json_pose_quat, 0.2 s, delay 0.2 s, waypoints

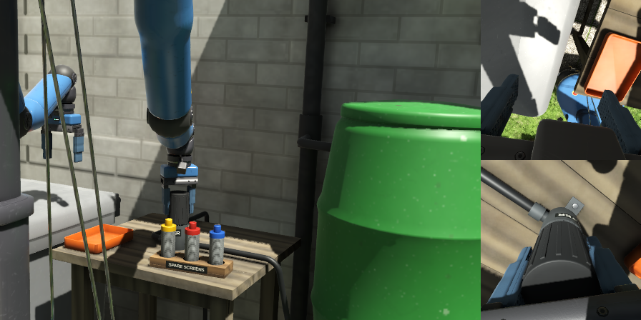R 585 -17 910, 0 0 -100, -65 76 0, 58. L 546 336 1030, 0 0 -100, 0 -100 0, 94. Base. Camera -794 -678 1297, 93 33 -16, 34 -94 4
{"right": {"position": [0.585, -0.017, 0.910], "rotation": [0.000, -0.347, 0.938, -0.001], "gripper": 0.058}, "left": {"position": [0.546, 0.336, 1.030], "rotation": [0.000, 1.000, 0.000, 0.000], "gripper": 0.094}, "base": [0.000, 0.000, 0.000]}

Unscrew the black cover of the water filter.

{"right": {"position": [0.585, -0.017, 0.909], "rotation": [0.000, -0.556, 0.831, -0.001], "gripper": 0.049}, "left": {"position": [0.547, 0.336, 1.030]}}
